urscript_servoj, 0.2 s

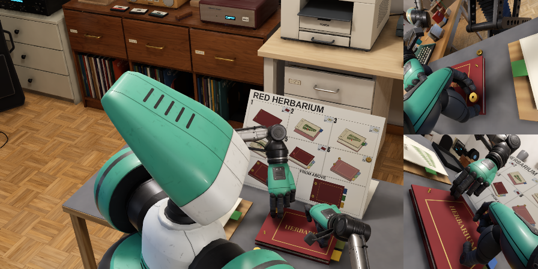R joints 49 21 -56 89 70 -46 -31, 503 100 27, 10 33 -94, 28 90 34, 30, tips 16 16 107, 16 78 108, 6 44 74, -10 40 66, -21 39 60. L joints 68 50 -66 79 108 -91 -99, 475 230 35, 1 -1 -100, 55 83 0, 30, tips 15 -24 124, 24 -69 125, 6 -69 125, -10 -40 66, -21 -40 58. Torso joints 236. Base. Camera -330 -687 1131, 44 70 -56, 82 -57 -7
servoj([0.8494, 0.3648, -0.9787, 1.5526, 1.2283, -0.7951, -0.5421]) # right
rq_move(176) # right
set_thumb([0.016, 0.016, 0.107]) # right
set_index([0.016, 0.078, 0.108]) # right
set_middle([0.006, 0.044, 0.074]) # right
set_ring([-0.010, 0.040, 0.066]) # right
set_little([-0.021, 0.039, 0.060]) # right
servoj([1.1797, 0.8641, -1.1501, 1.3713, 1.8841, -1.5955, -1.7288]) # left
rq_move(175) # left
set_thumb([0.015, -0.024, 0.124]) # left
set_index([0.024, -0.069, 0.125]) # left
set_middle([0.006, -0.069, 0.125]) # left
set_ring([-0.010, -0.040, 0.066]) # left
set_little([-0.021, -0.040, 0.058]) # left
set_torso([0.236])
set_base([0.000, 0.000, 0.0000])

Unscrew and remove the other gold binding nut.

servoj([0.8385, 0.3648, -0.9772, 1.5430, 1.2416, -0.7831, -0.5636]) # right
rq_move(173) # right
set_thumb([0.016, 0.015, 0.107]) # right
set_middle([0.006, 0.044, 0.075]) # right
set_little([-0.021, 0.039, 0.059]) # right
servoj([1.2941, 0.7017, -1.2709, 1.2185, 1.7990, -1.8594, -2.1384]) # left
set_middle([0.006, -0.070, 0.125]) # left
set_little([-0.021, -0.040, 0.059]) # left
set_base([0.000, 0.000, -0.0001])
